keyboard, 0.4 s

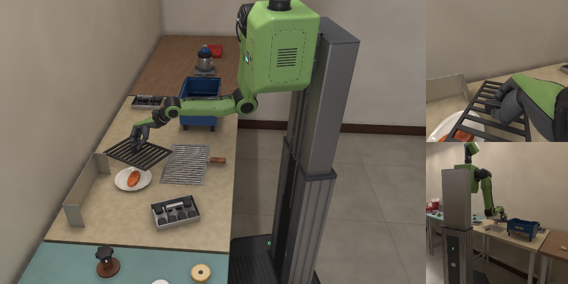R -313 860 1203, -31 83 -47, -79 5 61, 6, tips 15 37 123, 22 58 125, 5 59 125, -12 59 122. Base. Camera 945, 0 57 82, 100 1 0

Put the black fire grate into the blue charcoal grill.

> d17 r45 w52 i1 e7 l2 x6 thumb 1 1 -1
